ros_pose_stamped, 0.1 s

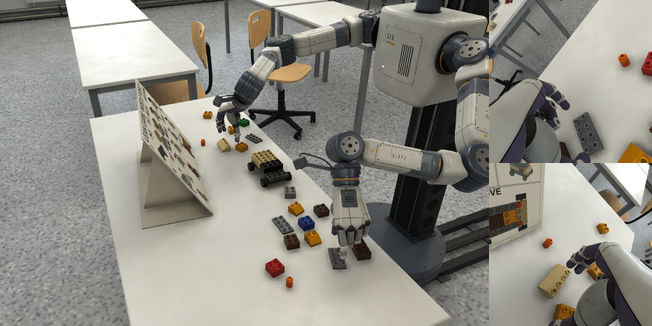R 659 -158 831, -1 0 -100, 21 -98 0, 75, tips 15 2 124, 24 92 125, 7 92 125, -10 40 66, -21 39 59. L 616 419 808, 0 -1 -100, -38 -93 1, 44, tips 15 -6 120, 15 -87 121, 6 -44 74, -10 -40 66, -22 -39 60. Base. Camera 1066 959 1455, -32 -78 -53, -92 39 -2
right_pose: {position: {x: 0.6594, y: -0.1580, z: 0.8309}, orientation: {x: -0.995, y: -0.104, z: 0.004, w: 0.001}}
right_gripper: {position: 0.0752}
right_thumb: {thumb_x: 0.0146, thumb_y: 0.0016, thumb_z: 0.1242}
right_index: {index_x: 0.0243, index_y: 0.0919, index_z: 0.1252}
right_middle: {middle_x: 0.0067, middle_y: 0.0917, middle_z: 0.1252}
right_ring: {ring_x: -0.0098, ring_y: 0.0402, ring_z: 0.0657}
right_little: {little_x: -0.0211, little_y: 0.0394, little_z: 0.0591}
left_pose: {position: {x: 0.6158, y: 0.4189, z: 0.8085}, orientation: {x: 0.981, y: -0.193, z: 0.000, w: 0.003}}
left_gripper: {position: 0.0438}
left_thumb: {thumb_x: 0.0152, thumb_y: -0.0065, thumb_z: 0.1197}
left_index: {index_x: 0.0151, index_y: -0.0869, index_z: 0.1211}
left_middle: {middle_x: 0.0062, middle_y: -0.0437, middle_z: 0.0742}
left_ring: {ring_x: -0.0100, ring_y: -0.0400, ring_z: 0.0661}
left_little: {little_x: -0.0216, little_y: -0.0391, little_z: 0.0596}
base: {forward: 0.0000, left: 0.0000, turn_left: 0.000}

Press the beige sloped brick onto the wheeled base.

right_pose: {position: {x: 0.6665, y: -0.1860, z: 0.8199}, orientation: {x: -1.000, y: -0.008, z: -0.001, w: 0.001}}
right_gripper: {position: 0.0750}
right_thumb: {thumb_x: 0.0146, thumb_y: 0.0011, thumb_z: 0.1242}
right_index: {index_x: 0.0242, index_y: 0.0919, index_z: 0.1252}
right_middle: {middle_x: 0.0067, middle_y: 0.0916, middle_z: 0.1252}
right_ring: {ring_x: -0.0099, ring_y: 0.0408, ring_z: 0.0653}
right_little: {little_x: -0.0210, little_y: 0.0397, little_z: 0.0586}
left_pose: {position: {x: 0.6158, y: 0.4190, z: 0.8083}, orientation: {x: 0.981, y: -0.193, z: 0.000, w: 0.004}}
left_gripper: {position: 0.0435}
left_thumb: {thumb_x: 0.0152, thumb_y: -0.0064, thumb_z: 0.1197}
left_middle: {middle_x: 0.0064, middle_y: -0.0438, middle_z: 0.0740}
left_ring: {ring_x: -0.0103, ring_y: -0.0401, ring_z: 0.0665}
left_little: {little_x: -0.0214, little_y: -0.0392, little_z: 0.0595}
base: {forward: -0.0002, left: 0.0000, turn_left: 0.000}
